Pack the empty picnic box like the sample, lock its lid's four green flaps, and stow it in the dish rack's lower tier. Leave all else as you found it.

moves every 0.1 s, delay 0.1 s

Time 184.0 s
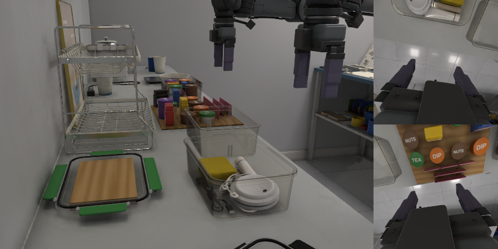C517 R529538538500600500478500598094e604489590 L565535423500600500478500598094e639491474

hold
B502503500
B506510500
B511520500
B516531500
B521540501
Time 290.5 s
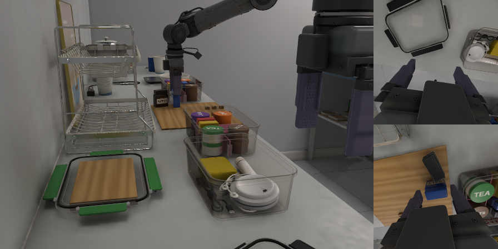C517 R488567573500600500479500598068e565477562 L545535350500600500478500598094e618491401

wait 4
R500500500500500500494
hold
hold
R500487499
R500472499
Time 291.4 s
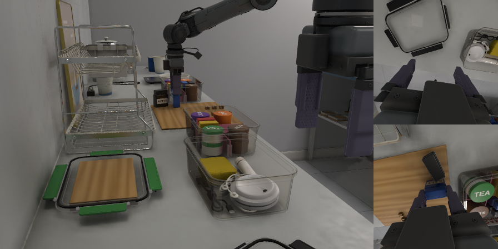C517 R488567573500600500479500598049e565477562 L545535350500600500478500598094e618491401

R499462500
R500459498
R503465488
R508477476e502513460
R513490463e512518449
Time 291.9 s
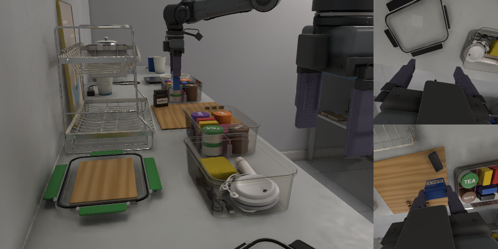C517 R488549572499600500479500598049e566480556 L545535350500600500478500598094e618491401

R517498454e520517451
R518500452e524514458
R517500453e525510465
R517500452e523508471
R517500452
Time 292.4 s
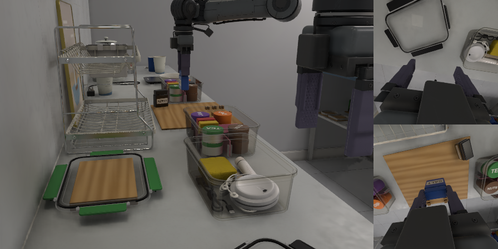C517 R497545548500600500479500598049e577488532 L545535350500600500478500598094e618491401

R517501452
R517501453
R517500452
R517500452
R517500453499501500500
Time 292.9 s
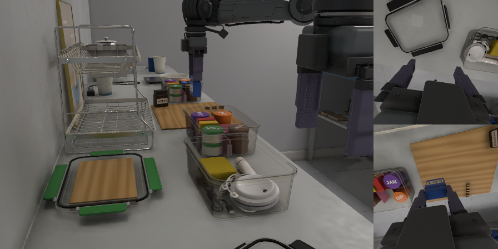C517 R507545521500600501479499598049e589490522 L545535350500600500478500598094e618491401

R516500453
R516500452e508500495
R517500453e506500496
R517501453e504500497
R517500453
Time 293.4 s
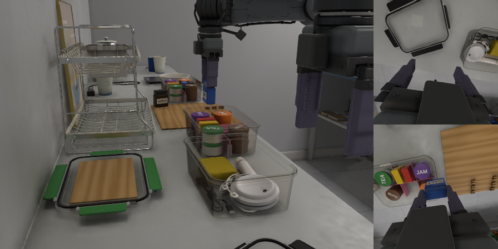C517 R516545497500600500479500598049e596491519 L545535350500600500478500598094e618491401

R516499453
R516500456
R510500473500500500500
hold
hold
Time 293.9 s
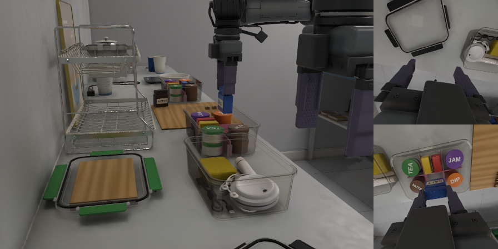C517 R525545473500600500479500598049e596491518 L545535350500600500478500598094e618491401

hold
R500513499
R499525499
R499530501
R500530500
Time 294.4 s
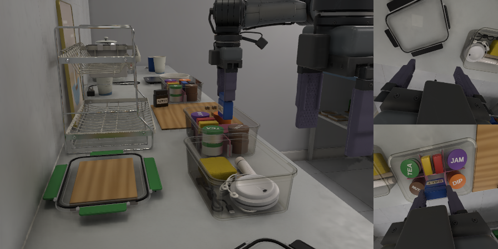C517 R526551472500600501480499598049e592491523 L545535350500600500478500598094e618491401

R500529500
R500525500
R500519500
R500514500500500500510
R500507500500500500505
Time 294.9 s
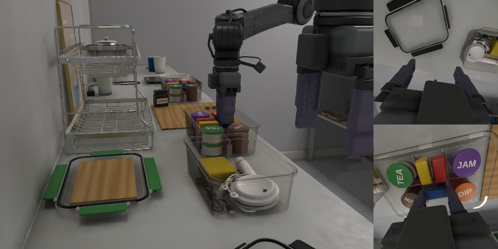C517 R526565472500600500480500598049e584490532 L545535350500600500478500598094e618491401

hold
hold
hold
hold
hold
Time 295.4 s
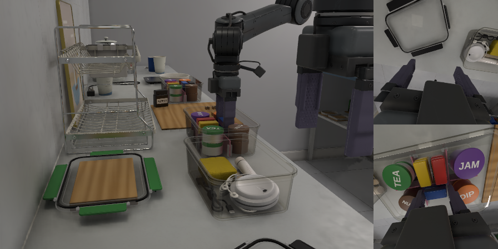C517 R526567472500600500480500598054e583490532 L545535350500600500478500598094e618491401

hold
R500484500
R498470502499501500514
R492474514500505500500
R486485529501510500500
R481493540500514500500
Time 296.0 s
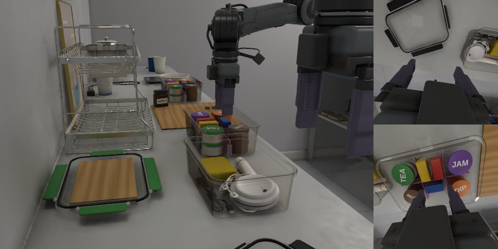C517 R524558474500600500483500599055e588491529 L545535350500600500478500598094e618491401

R478498545500516500500
R477500547500517500500e495500506
R476500547500517500500e492499506
R476500546501516500500
R477501546501517500500
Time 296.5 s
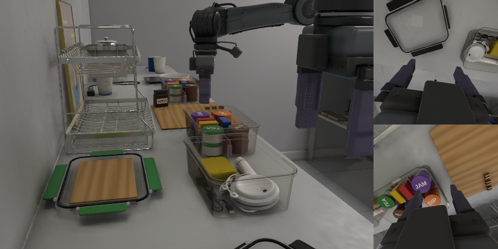C517 R511556499500600499513501599068e589491531 L545535350500600500478500598094e618491401

R477500546500517500500
R477500547500517500500
R476501546500516500500
R476500546501516500500
R476500547501517501500
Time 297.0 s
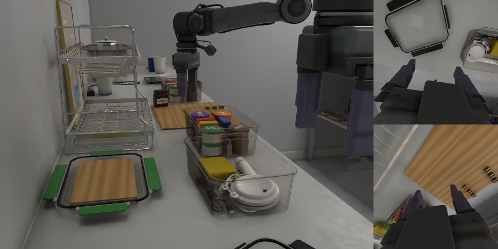C517 R498557524501600499544500590068e582489535 L545535350500600500478500598094e618491401

R477500547500517501500
R477500547500517500500e476490520
R477500546501516500500
R476500546501516500500
R477500546500517500500
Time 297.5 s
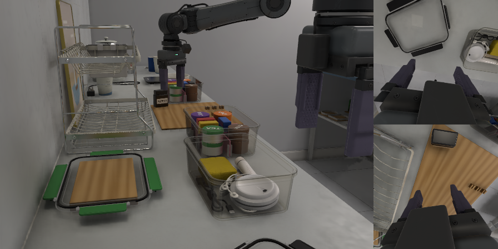C517 R485557550500600500570500571068e569484545 L545535350500600500478500598094e618491401

R476500546500517501500
R479500543501515501500
R488500526501509500500
R496500508500503500500
hold
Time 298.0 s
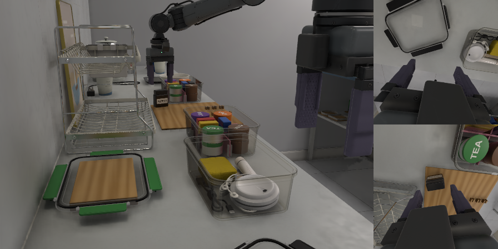C517 R473557572500600500587500549068e555475554 L544535350500600500478500598094e618491401

hold
R500511500
R500523499
R500522500
R500516500
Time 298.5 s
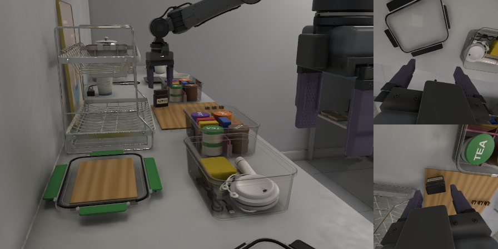C517 R473562572500600500587500549068e553473554 L545535350500600500478500598094e618491401

R500508501
hold
hold
R500500500500501500476
hold
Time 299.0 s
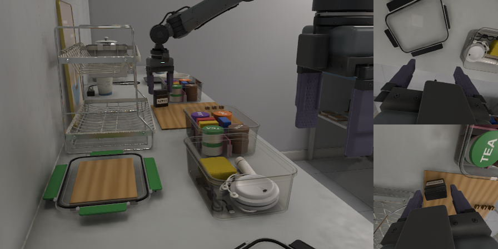C517 R473567572500600500587500549068e551471555 L545535350500600500478500598094e618491401

hold
hold
hold
hold
hold
R500500500500500500494
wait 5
R500486499
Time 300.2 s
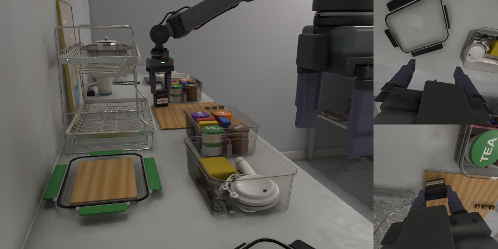C517 R473567572500600500587500548049e551471554 L545535350500600500478500598094e618491401

R499470499
R500460499
R502457496500499500500
R509467486500494500500
R517480473500489499500
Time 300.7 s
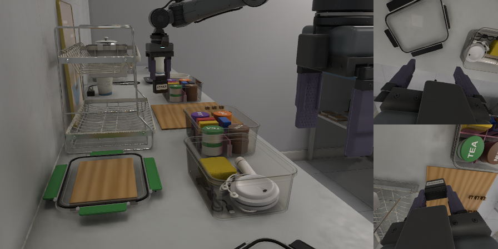C517 R473551571499600500587501549049e557477552 L545535350500600500478500598094e618491401

R523492462500486499500
R526498456500484500500
R527501453500483499500
R527501453500483499500e522511474
R527500454499483500500
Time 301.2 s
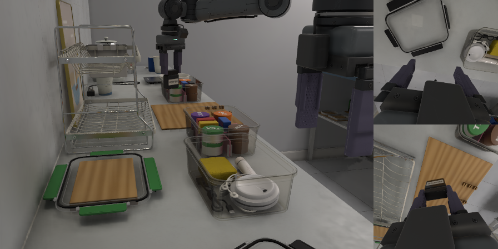C517 R485545554499600501573500568049e571486538 L545535350500600500478500598094e618491401

R527500454499483500500
R527501453500483499500
R526501454500483499500
R527501455500483499500
R527500454500483500500
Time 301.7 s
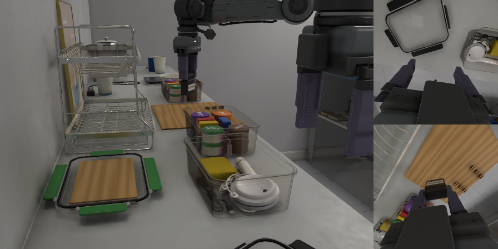C517 R501545526500600501545500589049e585490525 L545535350500600500478500598094e618491401

R527500454499483500500
R527500454499483499500e518500487
R527501454500484499500e515499490
R526500454500484500500e514500493
R527500455499483500500e512500494
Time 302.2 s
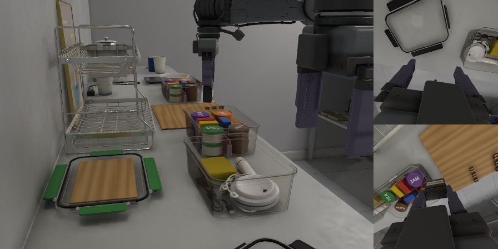C517 R517545500500600501514499599049e597491519 L545535350500600500478500598094e618491401

R527500454499483500500e511500498
R526500454500483500500e508501501
R525501458500485499500e505500500
R515500474499491499500e502500498
R504500492499497500500e501500498
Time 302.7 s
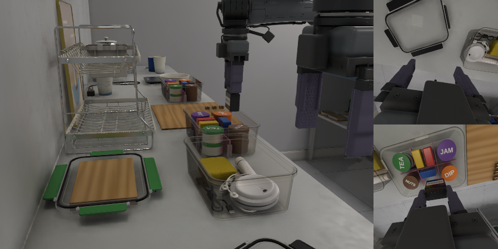C517 R532545476500600501482499598049e602491518 L545535350500600500478500598094e618491401

Re500500499
hold
R500501500
R500512500
R500524500
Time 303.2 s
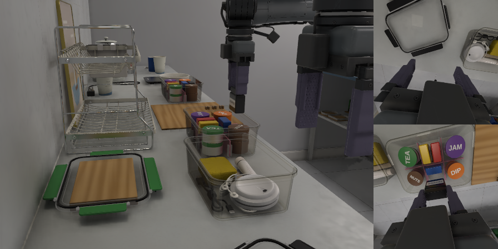C517 R533546474500600500479500598049e602491518 L545535350500600500478500598094e618491401

R499529501
R499530500
R500529500
R501526501
R501520500
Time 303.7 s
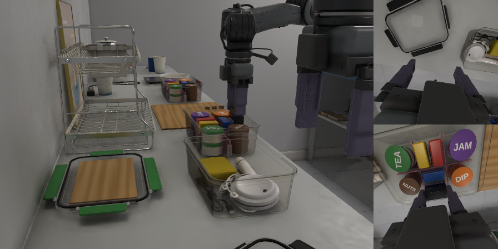C517 R533559474500600500479500598049e589491533 L545535350500600500478500598094e618491401

R500514500500500500510
R499507500500500500505
hold
R500501500
hold
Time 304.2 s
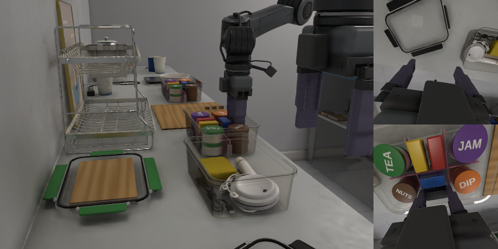C517 R533567474500600500479500598050e585490537 L545535350500600500478500598094e618491401

hold
hold
hold
R501484500
R499470502500500500476
R492473511
